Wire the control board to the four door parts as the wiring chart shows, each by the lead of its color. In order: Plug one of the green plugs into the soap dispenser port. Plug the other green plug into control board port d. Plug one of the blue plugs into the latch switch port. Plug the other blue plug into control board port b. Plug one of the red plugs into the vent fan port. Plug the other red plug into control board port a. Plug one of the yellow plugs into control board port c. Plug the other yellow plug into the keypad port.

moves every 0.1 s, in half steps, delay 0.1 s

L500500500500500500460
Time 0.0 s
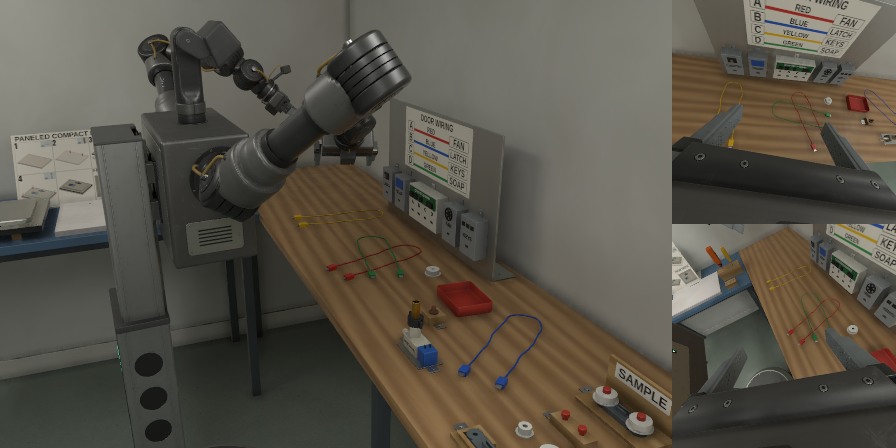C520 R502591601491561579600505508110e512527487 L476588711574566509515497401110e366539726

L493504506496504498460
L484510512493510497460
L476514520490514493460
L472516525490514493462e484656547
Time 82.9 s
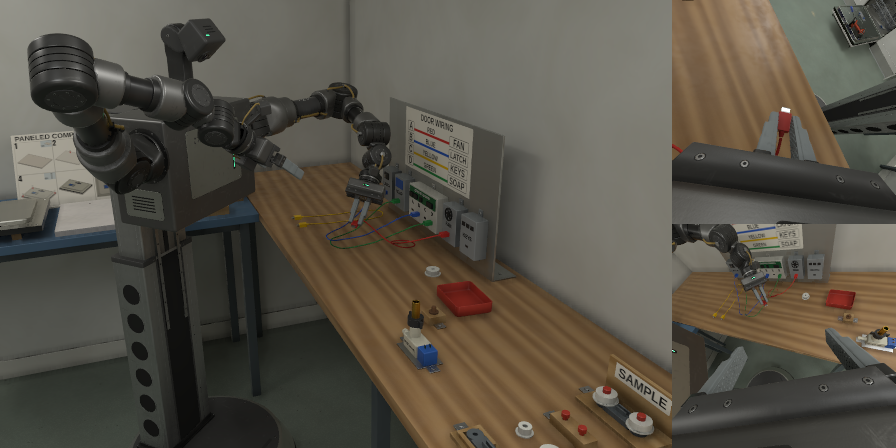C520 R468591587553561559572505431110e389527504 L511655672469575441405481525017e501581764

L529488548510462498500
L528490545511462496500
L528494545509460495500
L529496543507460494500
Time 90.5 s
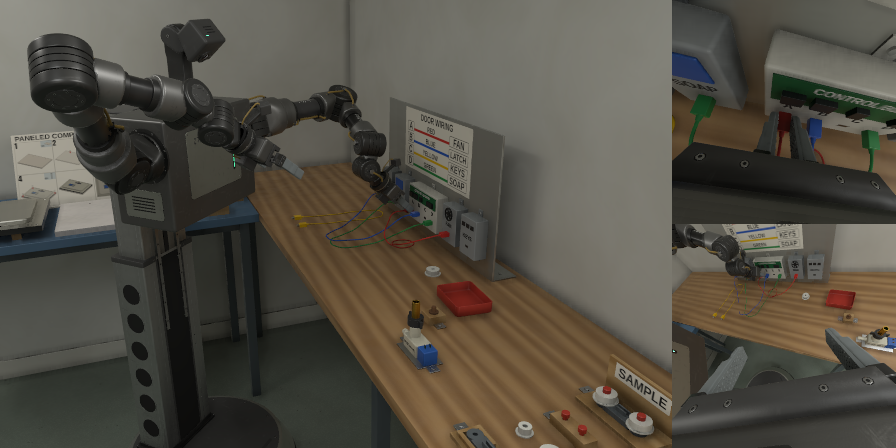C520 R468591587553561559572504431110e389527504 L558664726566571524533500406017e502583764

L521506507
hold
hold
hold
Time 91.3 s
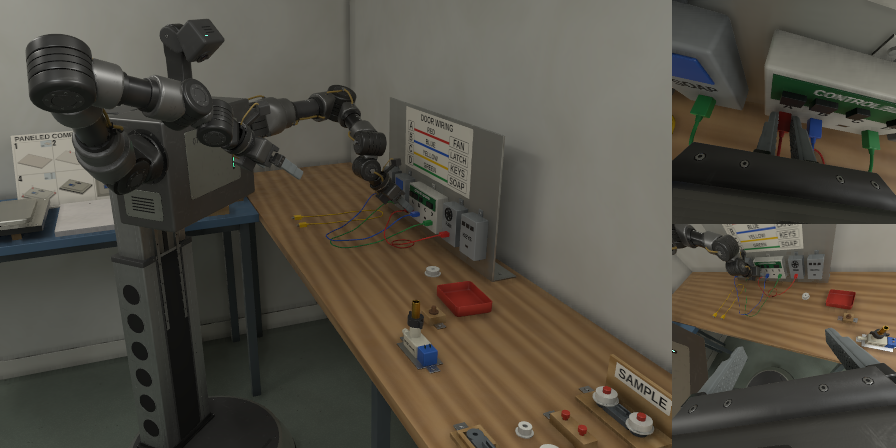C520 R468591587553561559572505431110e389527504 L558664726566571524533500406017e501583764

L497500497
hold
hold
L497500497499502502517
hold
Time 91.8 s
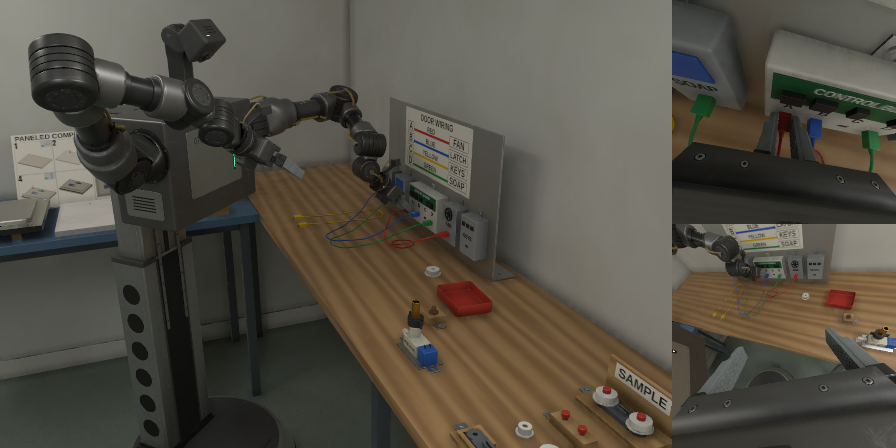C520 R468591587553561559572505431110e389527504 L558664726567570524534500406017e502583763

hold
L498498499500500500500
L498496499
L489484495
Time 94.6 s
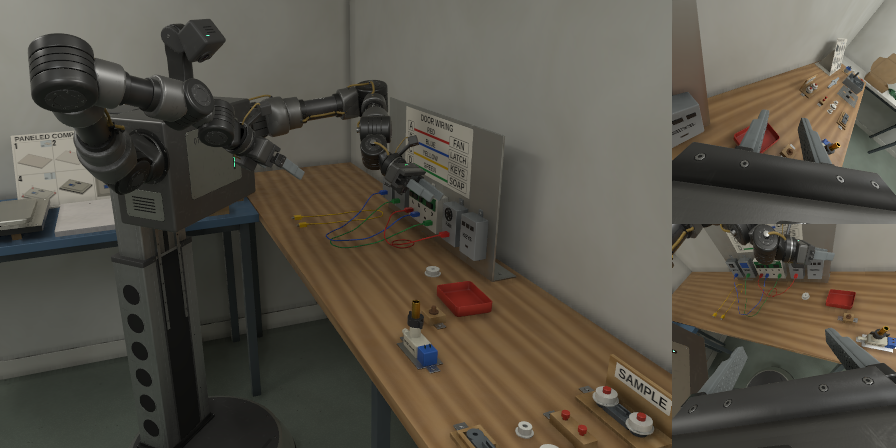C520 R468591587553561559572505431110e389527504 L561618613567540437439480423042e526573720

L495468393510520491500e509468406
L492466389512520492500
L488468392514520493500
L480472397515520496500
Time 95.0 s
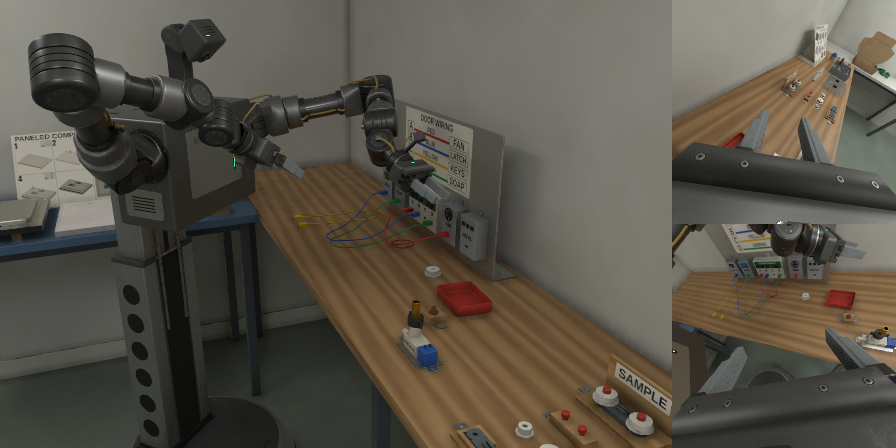C520 R468591587553561559572505431110e389527504 L560612591560541431428490431042e528566701

L472478409515518496500
L465488435511514496500
L465498461508510497500
L478500486
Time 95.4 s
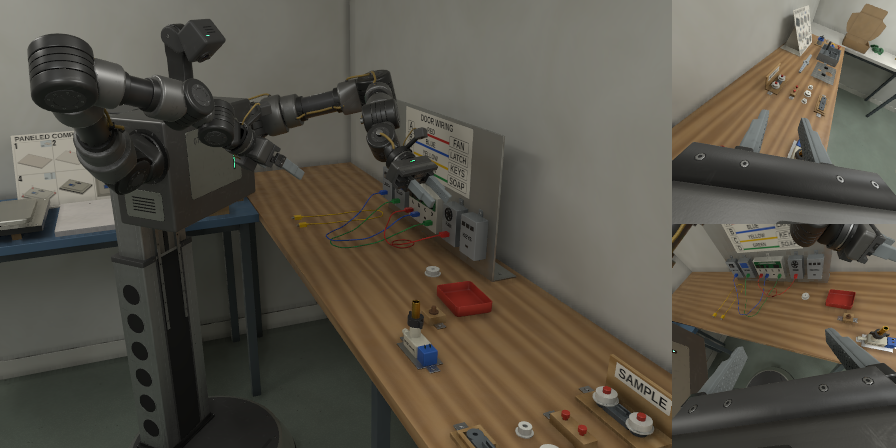C520 R468591586553561559572505431110e389527504 L555607572552546428420499440042e527561684

hold
hold
hold
hold
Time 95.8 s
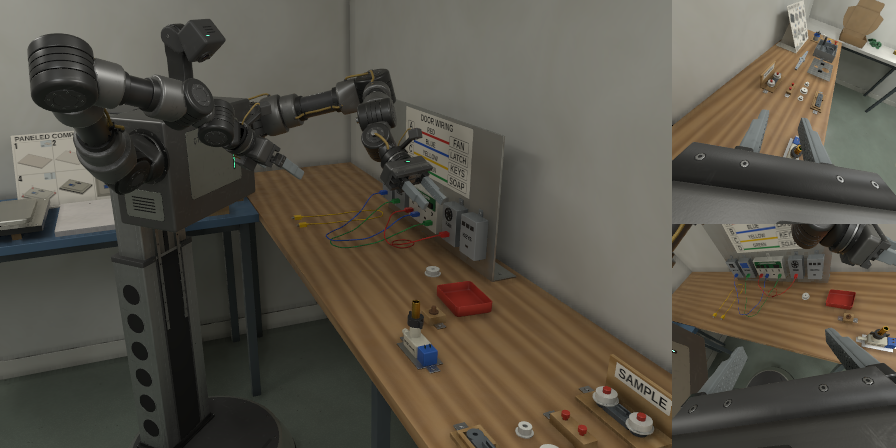C520 R468591587553561559572505431110e389527504 L552607570551547428419500442042e526561682

hold
B500500501
B500500504
B500500509
B500500516
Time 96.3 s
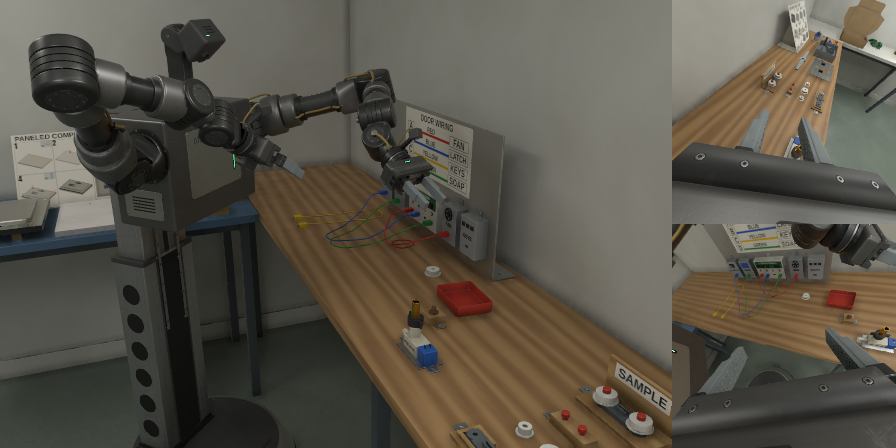C520 R468591587553561560573505431110e389527504 L553607571552547429419500441042e526561682

B500500523
L503500503 B500500529
B500500535
B500500541
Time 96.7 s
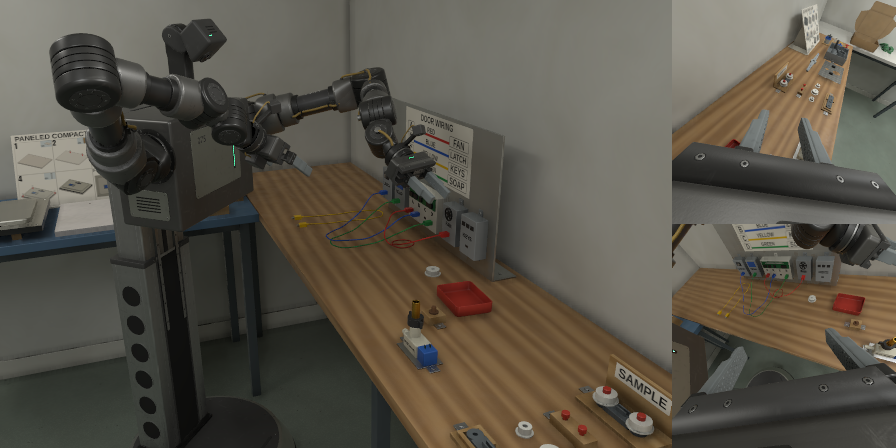C520 R472591593548561563577505437110e398527504 L558607583557547433423500436042e524561691

R501500503 L499500502 B500500546
L499500502 B500500553
B500500558
B500500562
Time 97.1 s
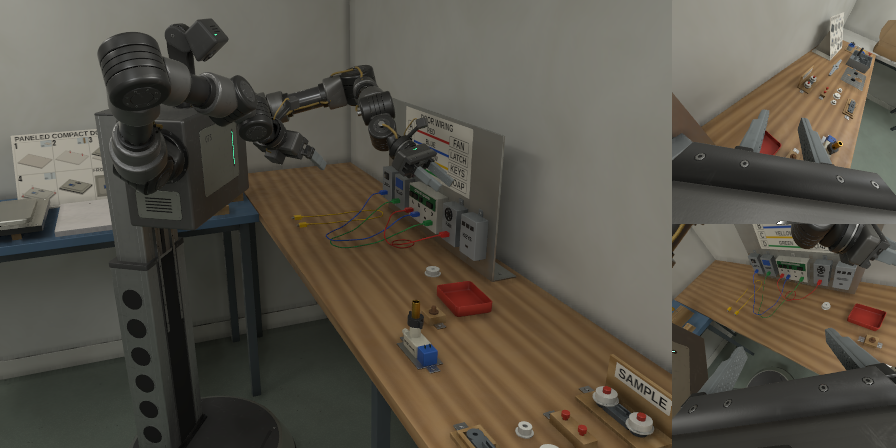C520 R479591605539561569586505448110e417527506 L565608608566547441433500425042e516561708

B500500567
L499500502 B500500570
B500500575
B500500577
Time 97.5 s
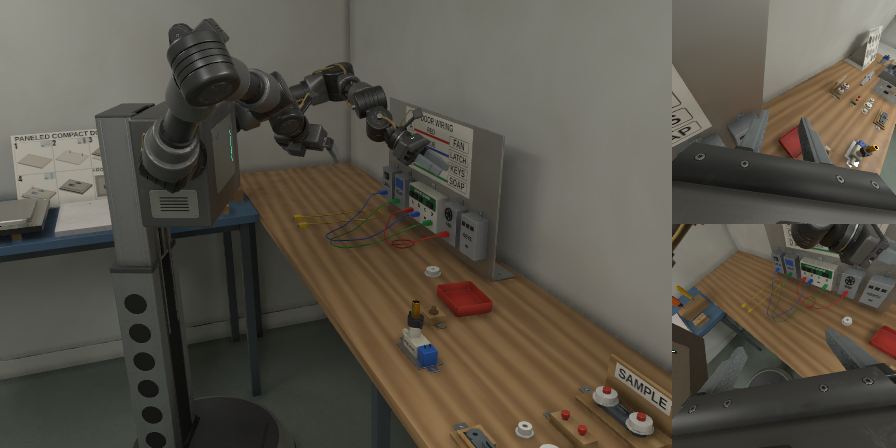C520 R485591623524561576594505467110e444527514 L569608644576547456450500414042e501561731

L499498502 B500500580
R499498502 B500500584
B500500583
B500500585
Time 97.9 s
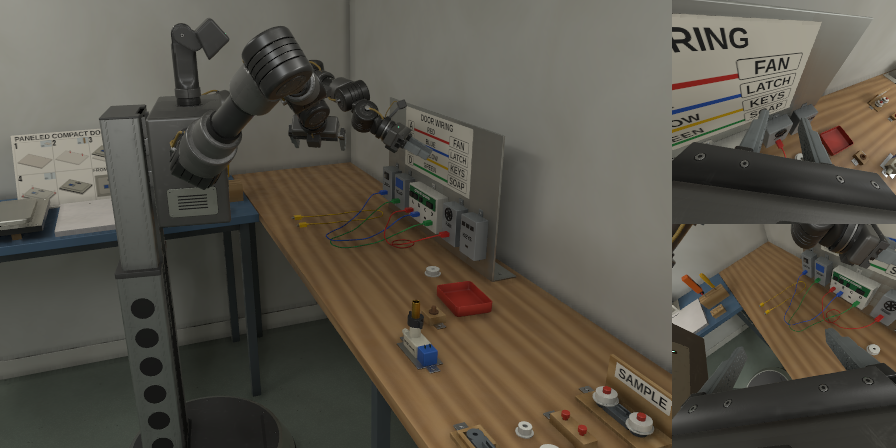C520 R488591647505561579599505490110e473526530 L564608686585547475472500404042e478561755

B500500587
R498500499 B500500589
B500500588
B500500586
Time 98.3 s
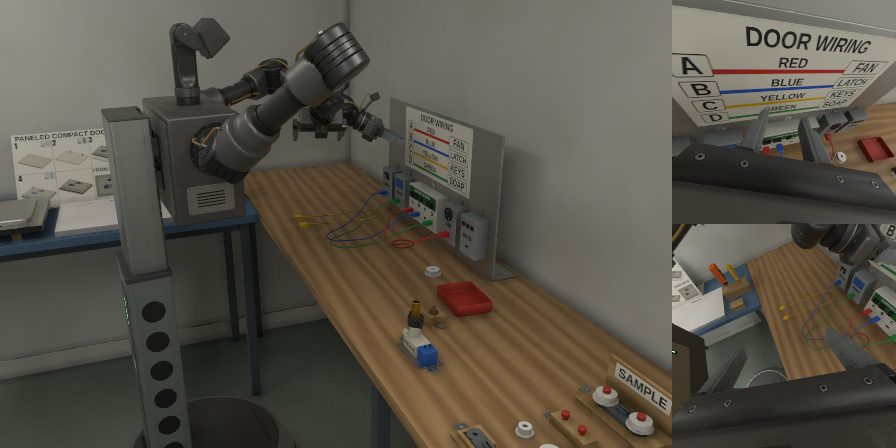C520 R484591671485561578599505516110e499526554 L548608729588547498497500400042e447561773

B500500585
B499500584
B499500581
B500500578
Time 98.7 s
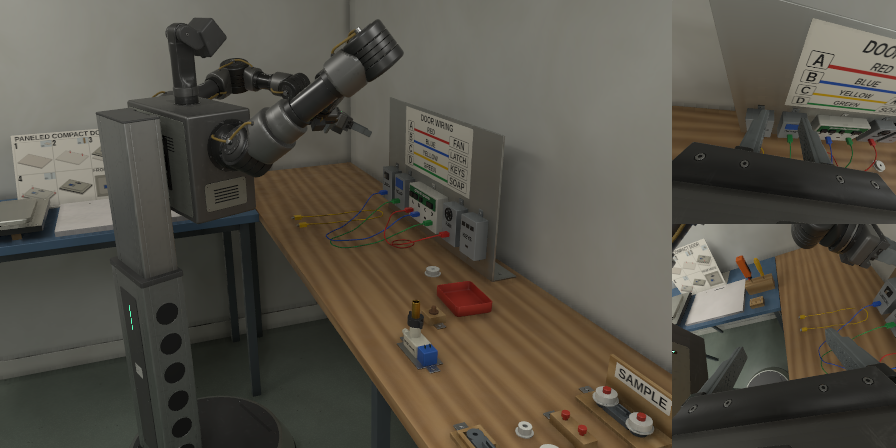C520 R475591693466561572592505540110e519526585 L522608765586547519522500402042e413561783

B501500577
B500500572
B500500568
B500500564
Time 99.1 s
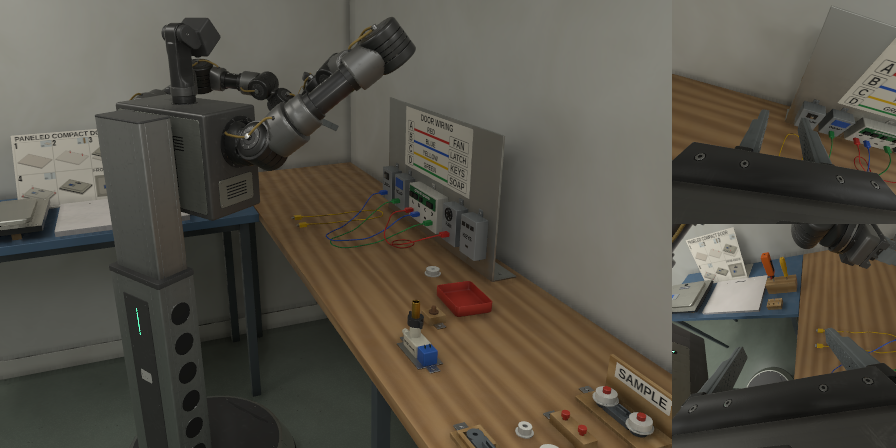C520 R462591711451561562581505559110e529526614 L493608791580547538543500410042e382561785

B500500557
R501500498 L501500498 B500500553
B500500549
B500500542
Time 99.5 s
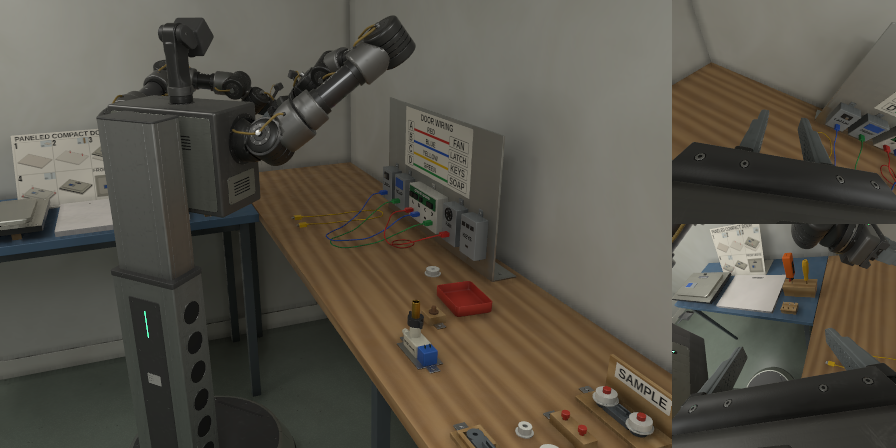C520 R450591721441561553570505572110e532526639 L466607806572547551558500418042e357561781

R501500498 B500500536
L501498498 B500500530
B500500524
L503498499e505492498 B500500517
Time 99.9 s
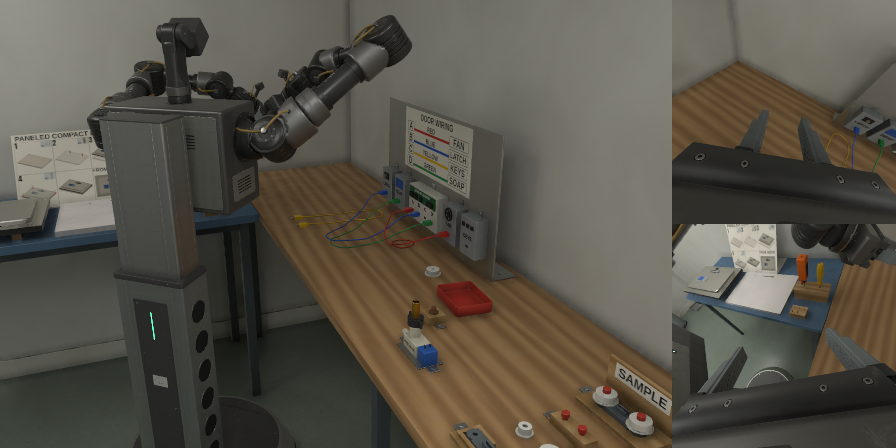C520 R442591727436561547562505578110e532527655 L449608812567547558566500424042e342561776

R503500499 L505500498 B500500511
hold
hold
L500500500
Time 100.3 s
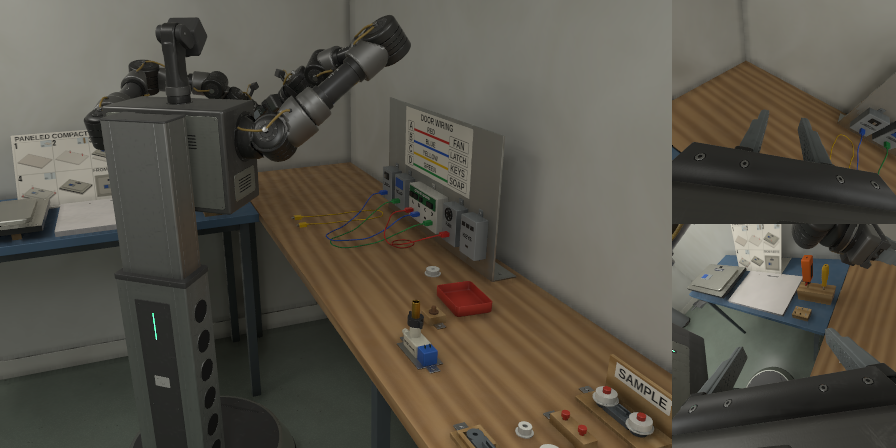C520 R440591728435561545560505580110e532527660 L445608814565547560568500426042e338560774

hold
hold
R501504503498494499460
R504508506495486496460e511518516
R507514510492476492460e514528528
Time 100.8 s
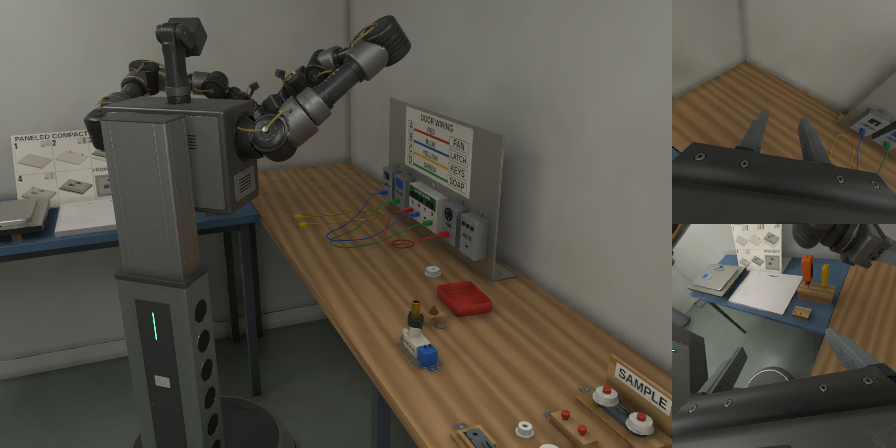C520 R440591728434561544559505581110e532527660 L446608814565547560568500426042e338560774

R510518513491470492460e512532538
R511520516489466491460e506530546
R512522518489466491469
R512522518489464491500
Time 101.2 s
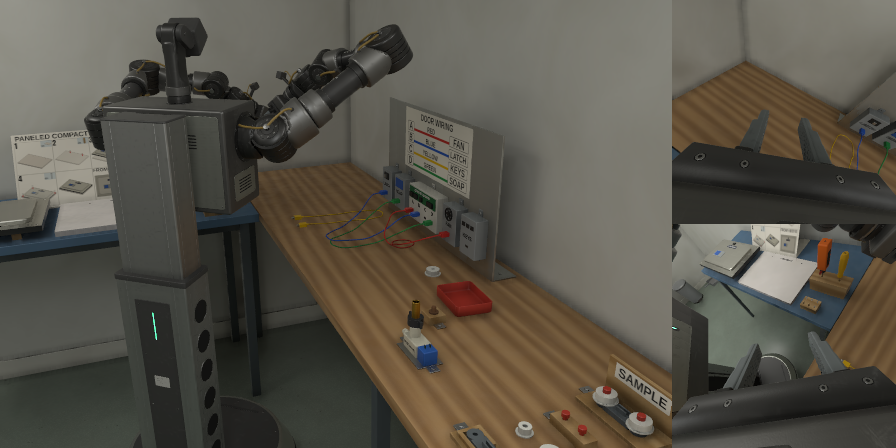C520 R442594731431567527542507590059e534533667 L446608814565547560568500426042e338560774

R513524519488464493500
R513526521488464493500
R516528524488464493500
R518528528488464493500
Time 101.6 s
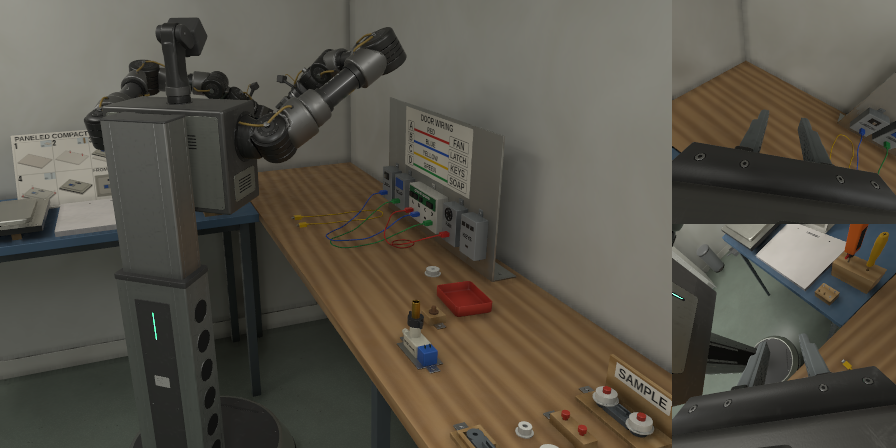C520 R444599735431572504519513597042e530534678 L446607814565547560568500426042e338560774

R521530531488464493500
R522536534487464494500
R525540537487464494500e443512580
R529550543488464497500
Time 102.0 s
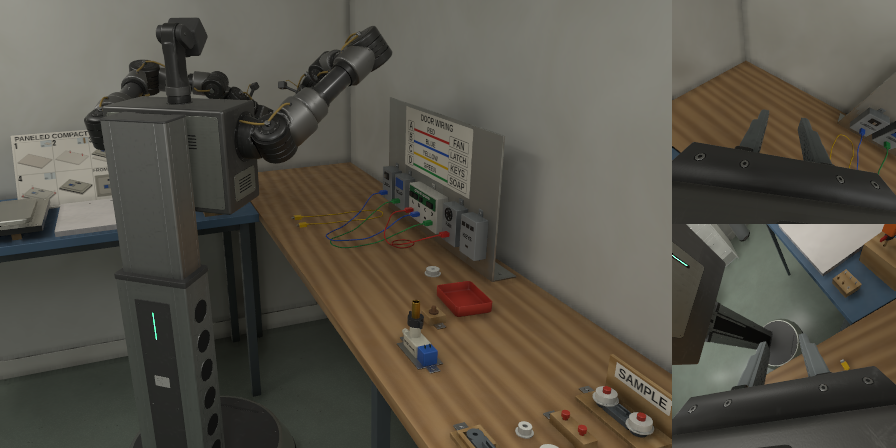C520 R449605741437575480494521598042e521534692 L446608814565547560568500426042e339560774

R534558548487464499500
R538570554490468502500
R538580558493472506500
R540590557496480509500
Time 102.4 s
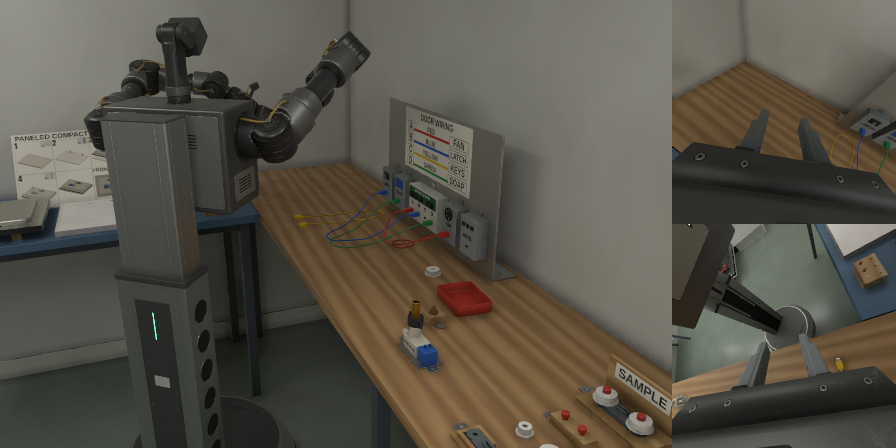C520 R455617750444572459471529591042e506540709 L446608814565547560568500426042e339560774

R539594556500486511500
R538596552503494512500
R536600548507500514500
R535600546510508517500
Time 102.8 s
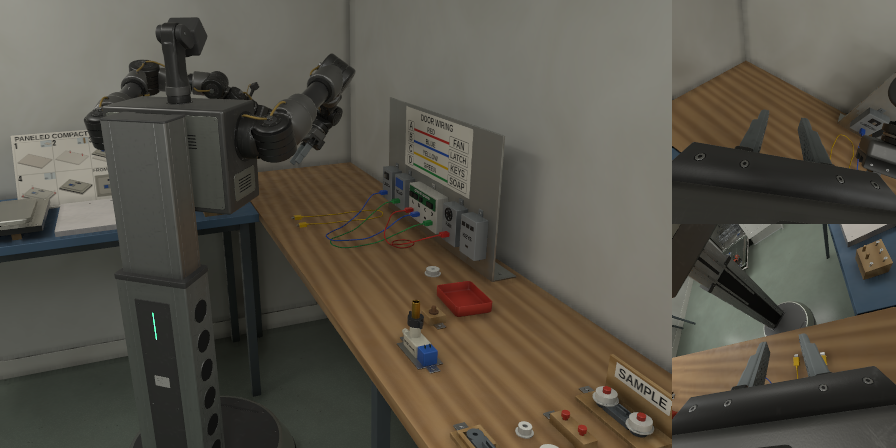C520 R463635762444567452458528587042e498557723 L446608814565547560568500426042e338560774

R532604547512512518500
R534604543514516517500
R533604534516518518500
R529598508517520516500
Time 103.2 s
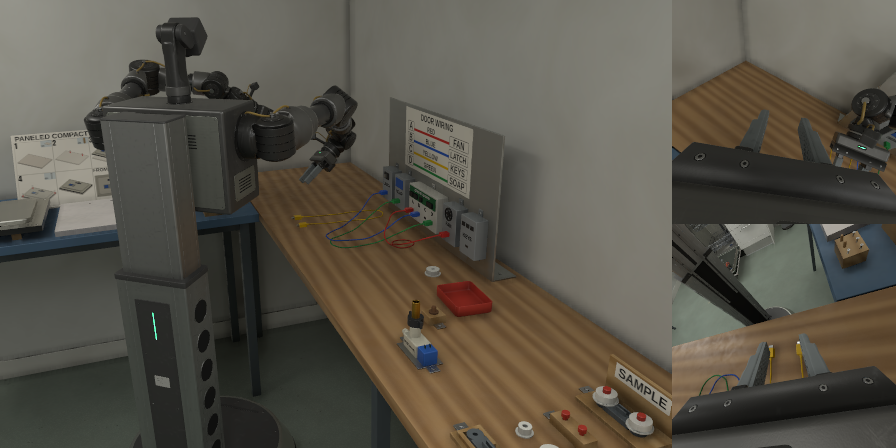C520 R469655771433563460461516590042e499582726 L446608814565547560568500426042e338560774

R520590485517520516500
R501564478514516513500
R486544483509512508500
R483520495
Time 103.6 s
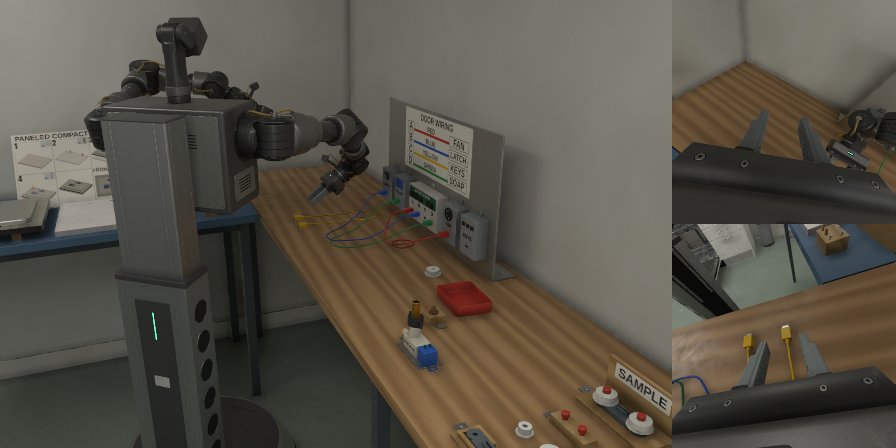C520 R473673770423558474471503596042e508597721 L446608814565547560568500426042e338560774

R492508499502504501500
L497500501
hold
hold
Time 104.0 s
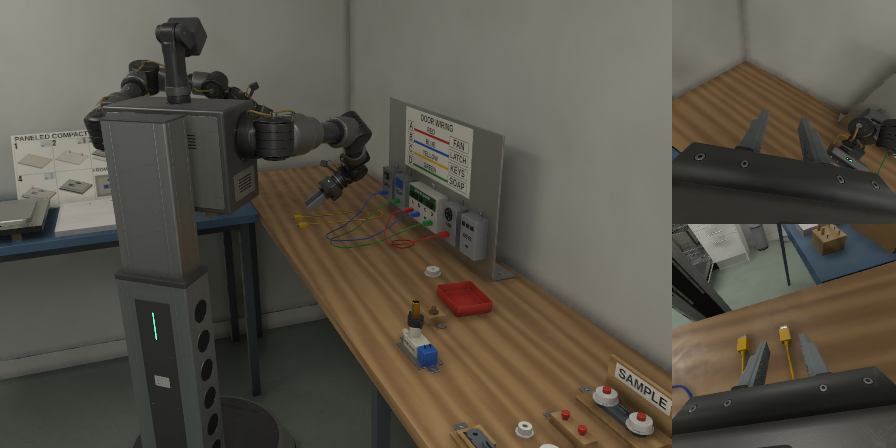C520 R471675770421557478474500596042e510598719 L445608814565547560568500426042e338560774

hold
L500500500
hold
R496502498
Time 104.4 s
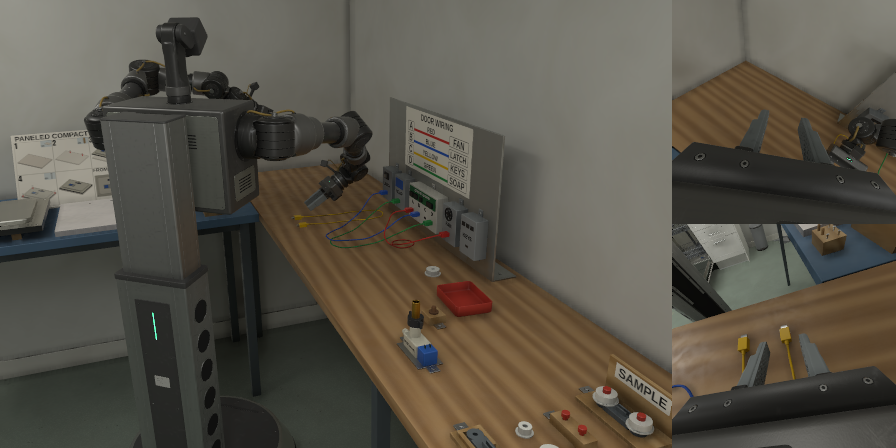C520 R471675770421557478474500596042e510597719 L446608814565547560568500426042e338560774

R482512496
R468524493500498500500
R462530492 L498500499
R466530492
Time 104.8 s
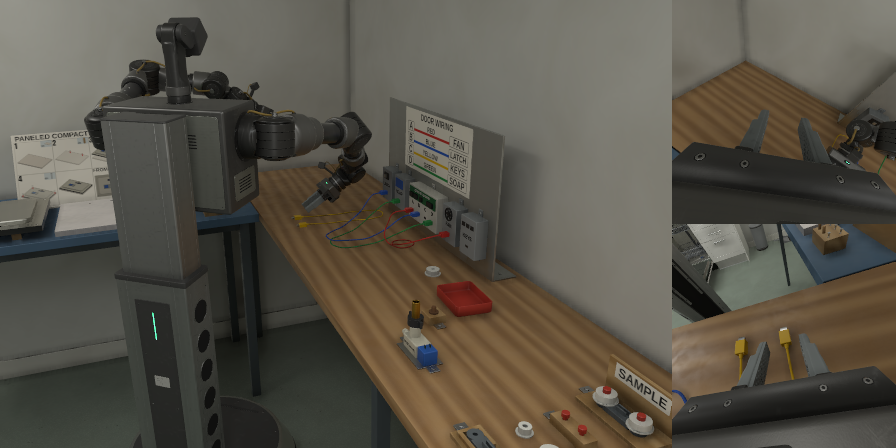C520 R468677769421557478473500596042e509599720 L446608814565547560568500426042e339560774

R474526495
R483522495 L500498500
R493514497
hold
